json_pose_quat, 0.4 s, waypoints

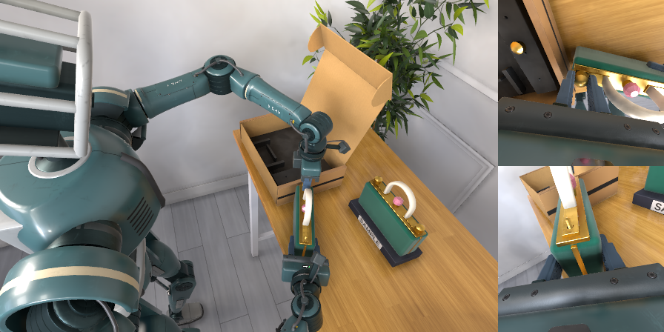R 494 -68 53, 31 90 -30, 94 -33 0, 52. L 542 74 125, 1 0 -100, -33 -95 0, 21. Base. Camera 285 -415 777, 12 67 -73, 98 -21 -2
{"right": {"position": [0.494, -0.068, 0.053], "rotation": [0.341, -0.657, -0.469, -0.481], "gripper": 0.052}, "left": {"position": [0.542, 0.074, 0.125], "rotation": [0.000, 0.986, -0.165, 0.005], "gripper": 0.021}, "base": [0.000, 0.000, 0.000]}

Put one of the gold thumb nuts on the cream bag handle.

{"right": {"position": [0.492, -0.068, 0.049], "rotation": [0.344, -0.658, -0.469, -0.479], "gripper": 0.042}, "left": {"position": [0.542, 0.074, 0.121], "rotation": [0.002, 0.953, -0.303, 0.005], "gripper": 0.000}}
